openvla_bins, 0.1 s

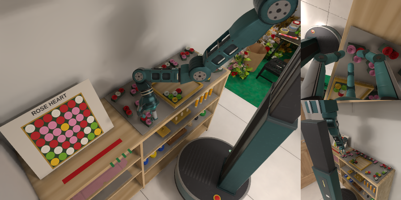R -6 81 1098, 1 65 76, -54 -64 55, 36, tips 0 -26 152, 23 13 153, -23 13 153. Base. Camera 1731, 0 -65 -76

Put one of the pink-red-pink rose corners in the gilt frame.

128 128 128 128 128 128 63 128 128 128 128 128 128 128 128 128 128 128 128
